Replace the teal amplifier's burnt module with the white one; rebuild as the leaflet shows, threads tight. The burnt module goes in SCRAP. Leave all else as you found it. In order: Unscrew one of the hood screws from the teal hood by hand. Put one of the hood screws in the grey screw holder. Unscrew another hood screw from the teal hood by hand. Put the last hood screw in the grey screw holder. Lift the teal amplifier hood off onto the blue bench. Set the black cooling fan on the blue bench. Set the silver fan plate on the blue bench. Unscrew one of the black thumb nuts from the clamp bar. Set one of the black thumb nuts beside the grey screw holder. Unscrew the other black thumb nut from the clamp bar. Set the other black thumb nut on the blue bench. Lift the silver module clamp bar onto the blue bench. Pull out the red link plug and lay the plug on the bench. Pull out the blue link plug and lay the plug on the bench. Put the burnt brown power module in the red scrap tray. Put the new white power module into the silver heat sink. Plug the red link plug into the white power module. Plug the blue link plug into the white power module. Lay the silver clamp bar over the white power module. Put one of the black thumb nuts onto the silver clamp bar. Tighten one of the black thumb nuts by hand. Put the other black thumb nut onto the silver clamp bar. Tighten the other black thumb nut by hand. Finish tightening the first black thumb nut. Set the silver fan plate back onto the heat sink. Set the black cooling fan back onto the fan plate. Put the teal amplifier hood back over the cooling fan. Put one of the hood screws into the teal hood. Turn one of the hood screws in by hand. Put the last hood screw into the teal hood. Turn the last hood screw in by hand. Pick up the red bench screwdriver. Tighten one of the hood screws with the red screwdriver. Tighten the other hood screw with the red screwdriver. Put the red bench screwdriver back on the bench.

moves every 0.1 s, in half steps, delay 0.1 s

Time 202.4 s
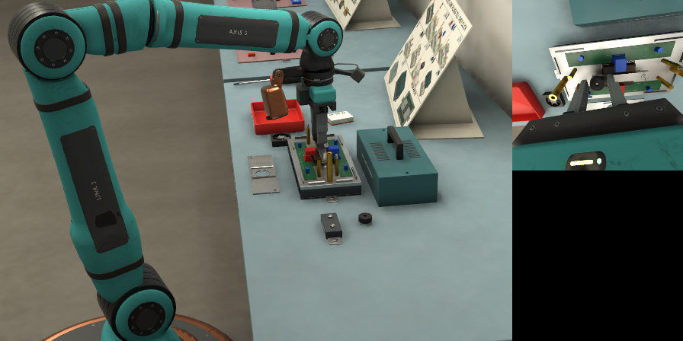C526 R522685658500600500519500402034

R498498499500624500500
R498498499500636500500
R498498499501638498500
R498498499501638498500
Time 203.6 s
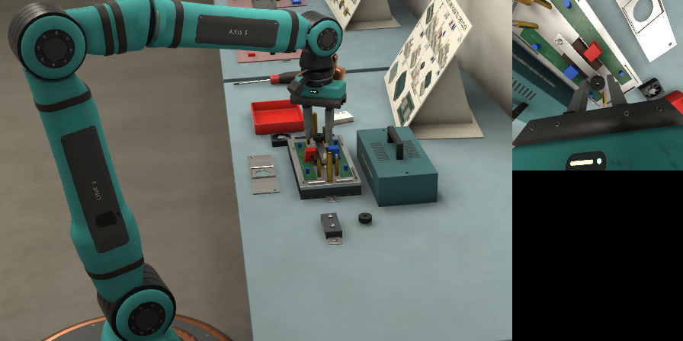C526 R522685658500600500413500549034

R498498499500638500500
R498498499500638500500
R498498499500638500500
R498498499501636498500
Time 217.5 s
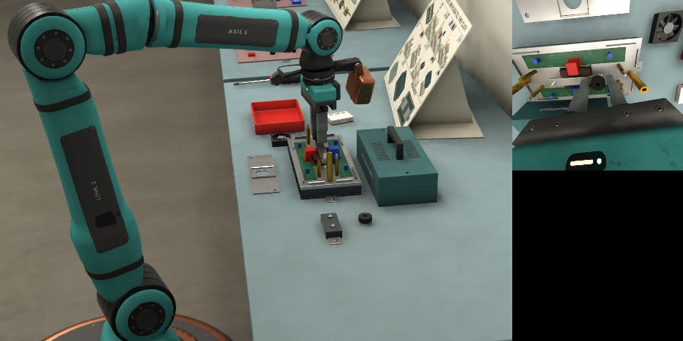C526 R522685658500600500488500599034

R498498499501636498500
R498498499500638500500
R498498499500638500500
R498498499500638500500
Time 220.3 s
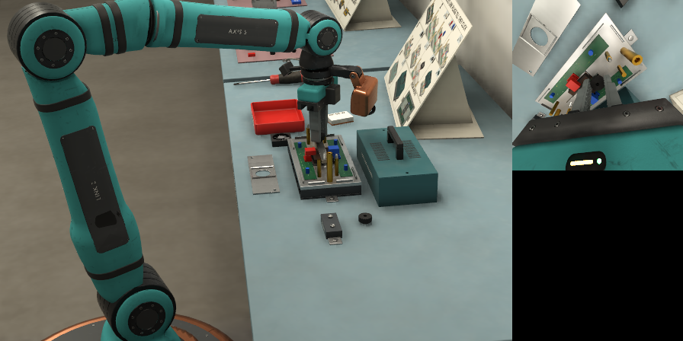C526 R522685658500600500538500593024

R498498499500362500500
R498498499500362500500
R498498499500362500500
R496498498500362500500
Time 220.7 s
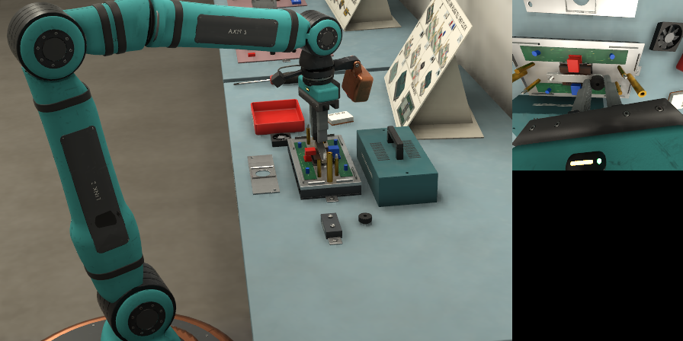C526 R522685658500600500457500590024

R496498498500362500500
R499498497500362500500
R499498497500362500500
R499498497500362500500
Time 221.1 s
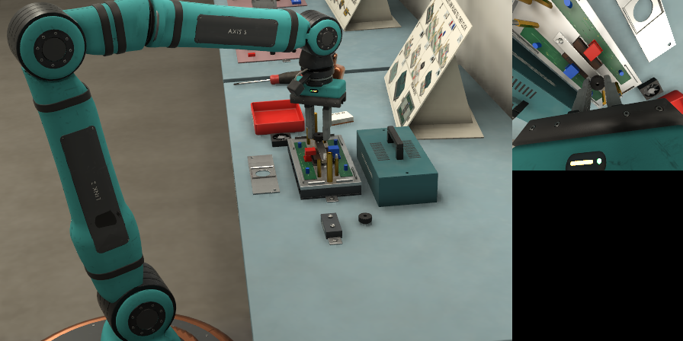C526 R522685658500600500404500529024

R499498497500362500500
R499498497500362500500
R499498497500364500500
R499498497498364499500
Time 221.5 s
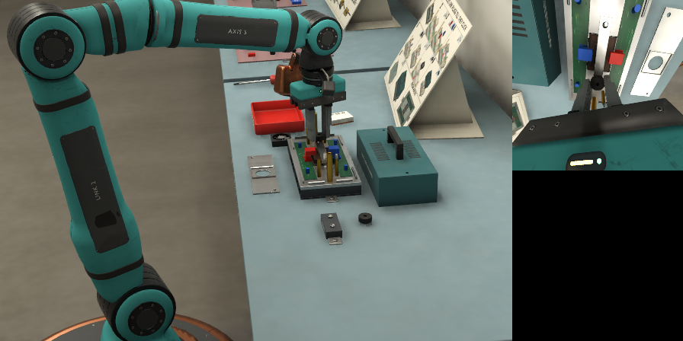C526 R522685658500600500414500449024

R499498497500362500500
R499498497500362500500
R498498499500362500500
R498496499498388499500
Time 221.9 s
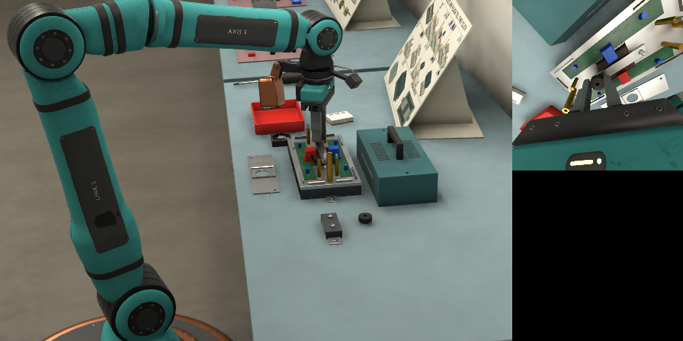C526 R522685658500600501478501402024

R498492499498430499500
hold
hold
hold
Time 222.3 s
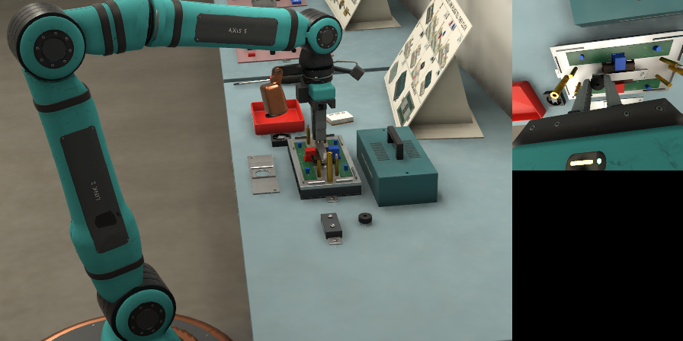C526 R522684658500600500519500402024

hold
R498476499
R500452500
R501430503
R507428510500504500500
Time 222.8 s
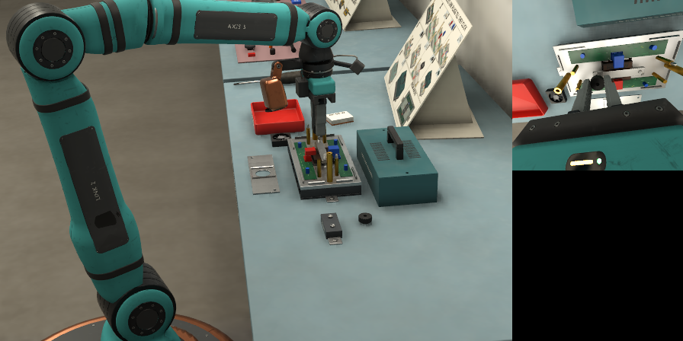C526 R522680658500600500519500402024

R525454528500518500500
R545488551500536500500
R563526569500554500500
R571544582501562498500
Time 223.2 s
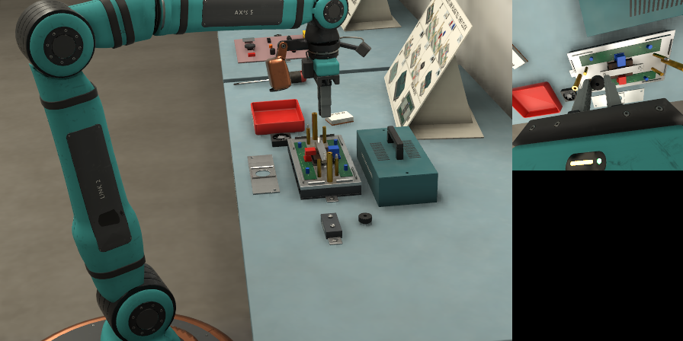C526 R527673664500600499506499400024

R573554582503564499500
R574556585503564499500
R573560582503566499500
R570560579501566498500
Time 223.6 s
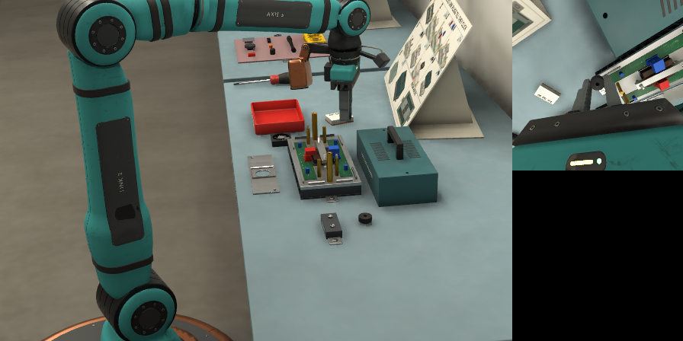C526 R540682678500600500468499405024

R559562570501556498500
R548560554501540498500
R530554535
R514544517503508499500
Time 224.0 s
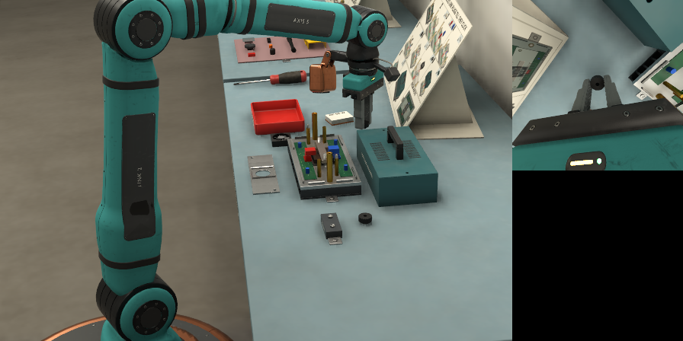C526 R551693690500600499440499420024

R504528506
R500516500
hold
hold
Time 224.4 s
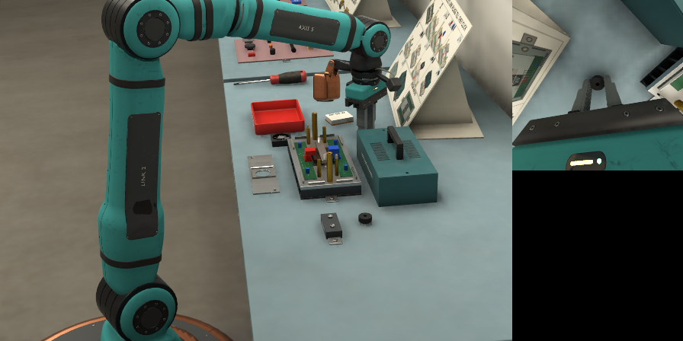C526 R552699691500600500439500421024

R498498499
R498498499500500500510
hold
hold
hold
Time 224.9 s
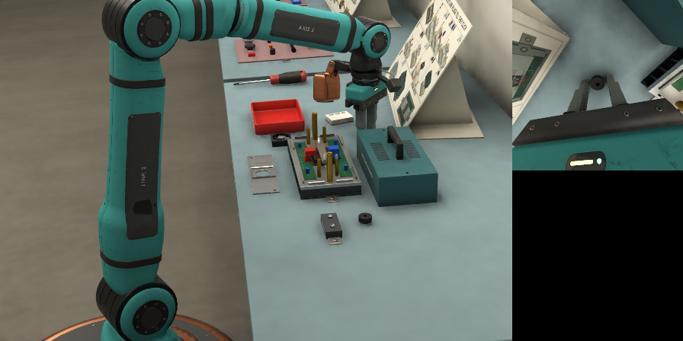C526 R552699691500600500439500421034

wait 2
R499474497
R496452494
R485434480500506500500
R470432463500514500496
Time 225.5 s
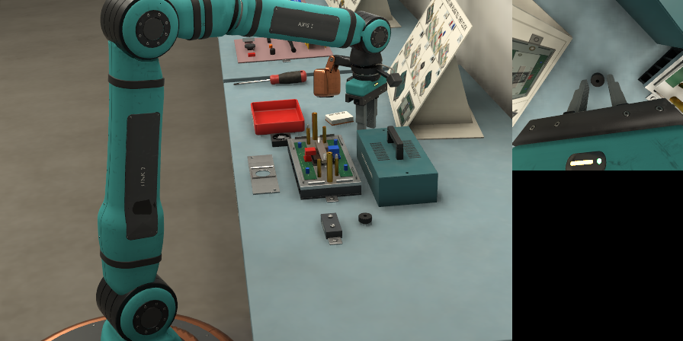C526 R552694691500600500439500421034

R454434440500534500500
R440436423500552500500
R430440410500564500500
R426442404500566500500
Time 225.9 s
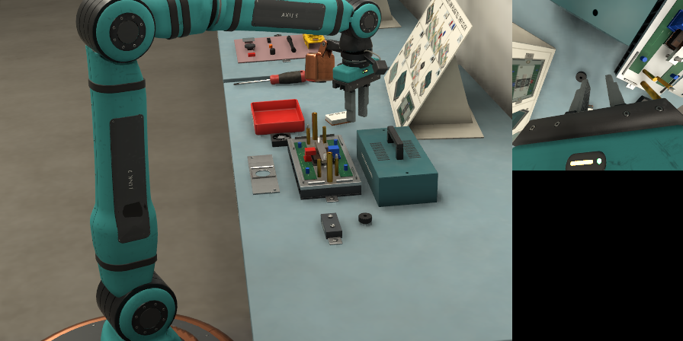C526 R544683681500600500424500435030

R425442403500564500500
R425446403500564500500
R427452409499564502500
R433468414497562501500
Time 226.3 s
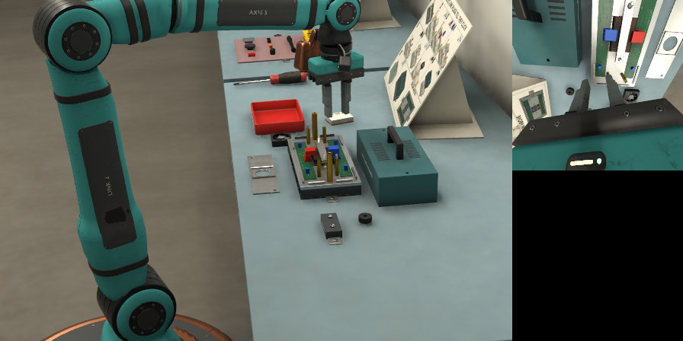C526 R531674664500600501405501469030

R448502435497544501500
R467536457
R483552479
R495548491500500500500
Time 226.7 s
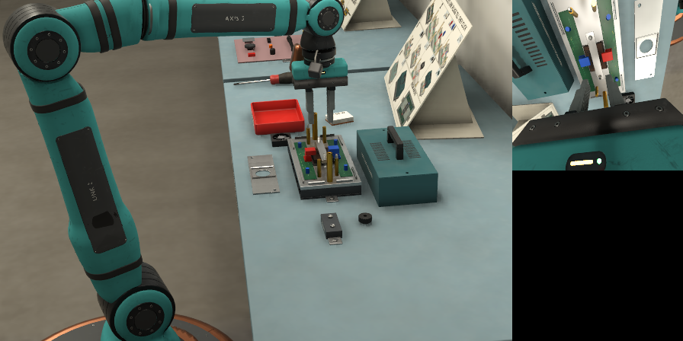C526 R523675654500600500400500493030

R496532498
R498518499
hold
R498502499
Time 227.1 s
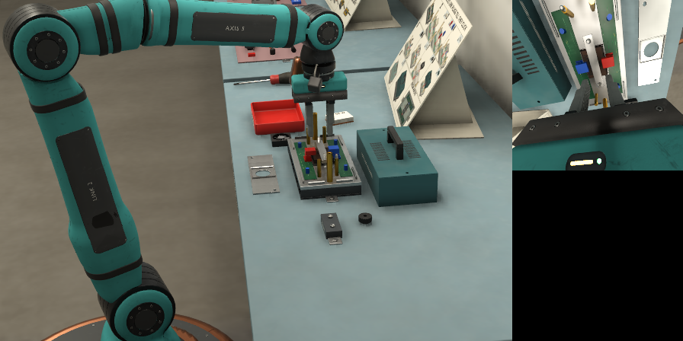C526 R523681653500600500400500493030

hold
hold
R498514499
R498528499
R498538499
